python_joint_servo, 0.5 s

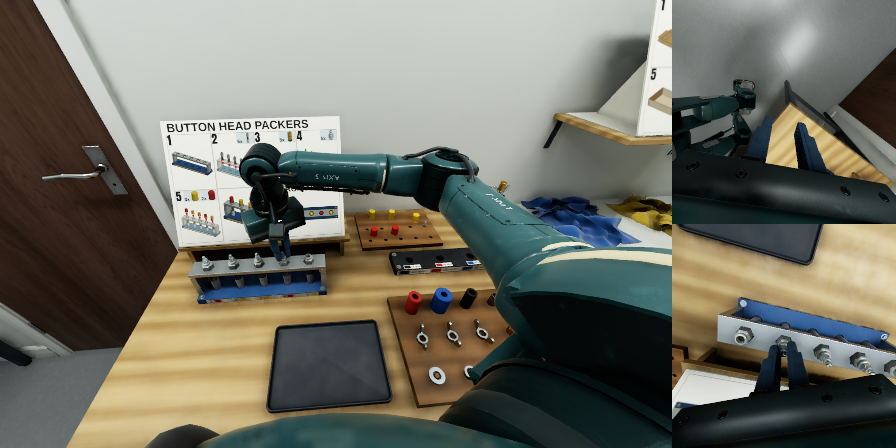R joints 82 32 -82 92 -97 95 59, 491 -133 118, 0 -2 -100, -1 100 -2, 10. L joints 143 78 -126 126 -73 97 -44, 330 330 238, 1 1 -100, 100 0 1, 29. Torso joints 388. Base. Head -30 39. Camera 103 -43 507, 67 -39 -63, -51 -86 0
right.servo_j([1.433, 0.557, -1.435, 1.606, -1.697, 1.654, 1.022])
right.gripper.move(0.010)
left.servo_j([2.504, 1.354, -2.204, 2.198, -1.267, 1.699, -0.773])
left.gripper.move(0.029)
torso.move(0.388)
base.move(0.000, 0.000, 0.000)
head.move(-0.530, 0.680)

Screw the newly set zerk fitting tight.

right.servo_j([1.396, 0.553, -1.385, 1.611, -1.730, 1.686, 2.115])
right.gripper.move(0.006)
left.servo_j([2.504, 1.356, -2.204, 2.198, -1.268, 1.699, -0.773])
